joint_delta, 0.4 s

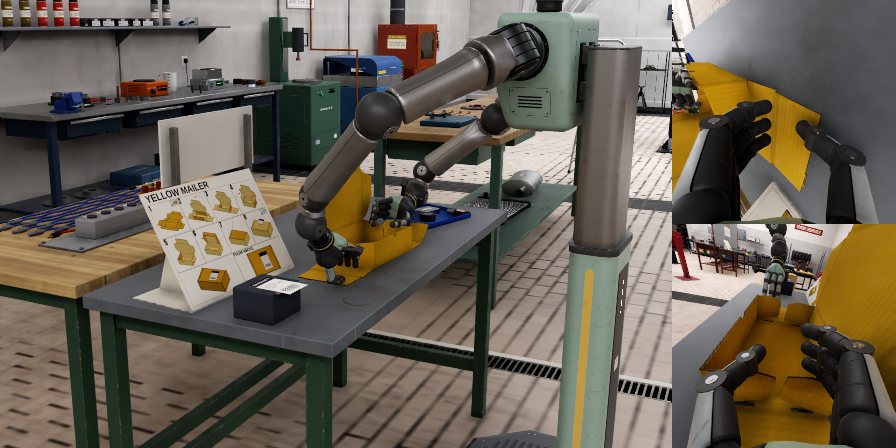R joints 44 30 -80 46 -37 64 88, 525 -83 86, -1 99 -14, 97 4 26, 40, tips 0 -30 145, 23 28 147, 0 28 147, -23 28 146. L joints 59 55 -107 74 -26 37 25, 472 265 33, 1 -73 -69, -1 69 -73, 28, tips 0 23 144, 23 -22 146, 0 -23 146, -23 -22 147. Torso joints 877. Base. Camera -502 2035 661, 48 -85 -24, -87 -49 0

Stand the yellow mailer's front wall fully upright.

R499487488472503518504502t500499500i500500500m500500500r500500500 L517472523507481486528494t500495499i500504499m500504499r500504499 T499 B500500500
